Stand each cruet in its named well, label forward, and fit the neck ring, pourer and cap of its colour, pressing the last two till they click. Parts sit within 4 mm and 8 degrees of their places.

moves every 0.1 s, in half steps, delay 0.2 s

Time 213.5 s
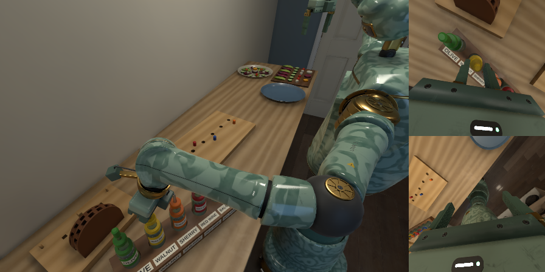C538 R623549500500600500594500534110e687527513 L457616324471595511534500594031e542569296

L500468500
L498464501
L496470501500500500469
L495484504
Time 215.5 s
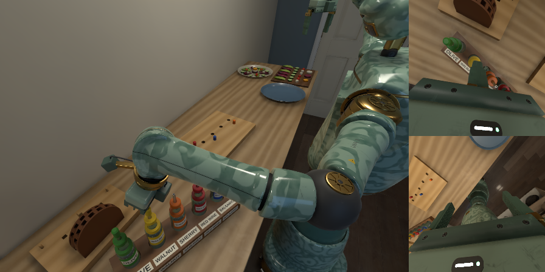C538 R624549501499600500594500534110e687527513 L456610325470595511534500594000e541568297

hold
hold
L497516497
L498498499
L499478504499504498500
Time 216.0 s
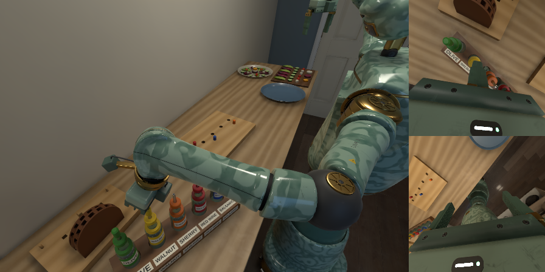C538 R624549501499600500594501534110e687527513 L456610325470595511534500594000e541568297

L507462519500508500532
L529462550500514500500
L543476581500520500500
L547496595500522500500
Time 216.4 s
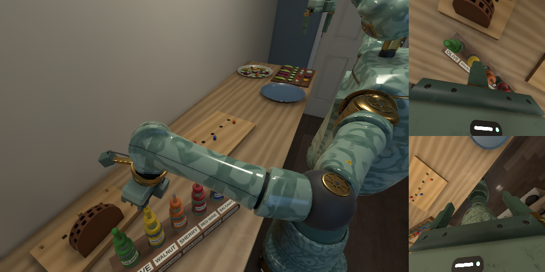C538 R623549500500600500594500534110e687527513 L456607326471595511536500593000e540568297

L549508601502522499500
L551514600501520498500
L551516600501518498500
L551520600500518500500
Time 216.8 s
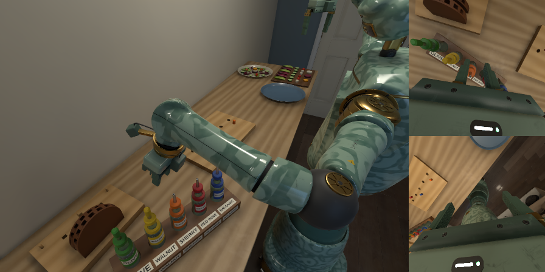C538 R623549501500600500594500534110e687527513 L466605345473595515550501586032e540568297

L551524600500518500500
Re500500500 L550526598502518499500e476492527
L550524598502518499500
L550522598502518499500
